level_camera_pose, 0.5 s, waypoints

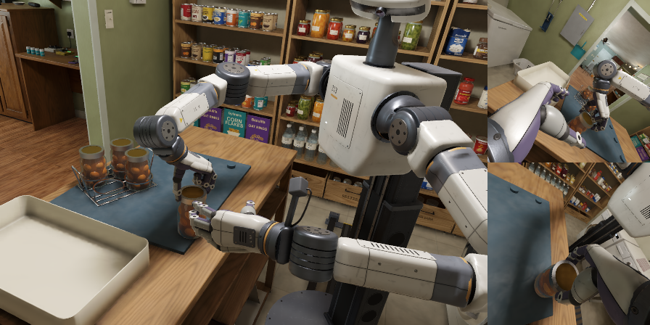R -93 485 770, 0 100 0, 77 -1 64, 65, tips 15 6 125, 24 86 126, 6 86 125, -10 43 56, -22 42 51. L -8 395 582, -22 26 94, 97 0 23, 96, tips 15 9 124, 21 -102 125, 4 -102 126, -13 -103 122, -27 -99 105. Base. Camera 623, 4 45 89, 100 -8 0
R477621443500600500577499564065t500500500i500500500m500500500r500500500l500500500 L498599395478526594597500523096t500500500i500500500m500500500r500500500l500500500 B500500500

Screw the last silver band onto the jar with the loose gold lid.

R477621443500600500594500467050t501521499i499490500m500489498l501499501 Ll499497498
